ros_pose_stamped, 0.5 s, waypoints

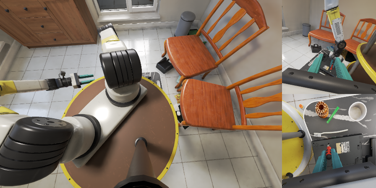R 263 -318 381, 0 0 -100, 76 -65 0, 16. L 456 -98 706, -39 -85 -34, -91 42 0, 40. Camera -100 -43 1375, 23 -28 -93, -77 -64 0
right_pose: {position: {x: 0.2625, y: -0.3179, z: 0.3815}, orientation: {x: -0.907, y: -0.420, z: -0.001, w: 0.002}}
right_gripper: {position: 0.0163}
left_pose: {position: {x: 0.4559, y: -0.0978, z: 0.7062}, orientation: {x: 0.441, y: -0.690, z: 0.309, w: 0.483}}
left_gripper: {position: 0.0403}

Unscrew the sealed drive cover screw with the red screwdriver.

right_pose: {position: {x: 0.2648, y: -0.3178, z: 0.3781}, orientation: {x: -0.546, y: -0.838, z: -0.001, w: 0.001}}
right_gripper: {position: 0.0003}
left_pose: {position: {x: 0.4559, y: -0.0974, z: 0.7063}, orientation: {x: 0.441, y: -0.691, z: 0.309, w: 0.482}}
